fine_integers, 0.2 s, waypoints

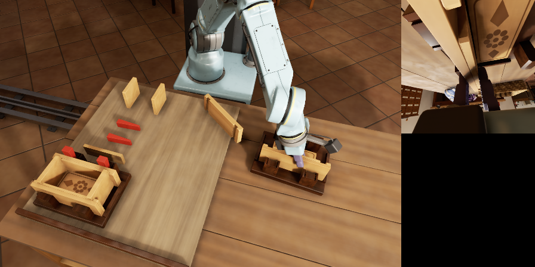R 540 374 82, 6 42 -91, -99 13 -1, 15. Camera 987 227 689, -60 -16 -78, -26 97 0
53982,37436,8151,-18373,20868,4022,1533

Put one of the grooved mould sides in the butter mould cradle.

53926,37354,7551,-18384,20864,4018,0
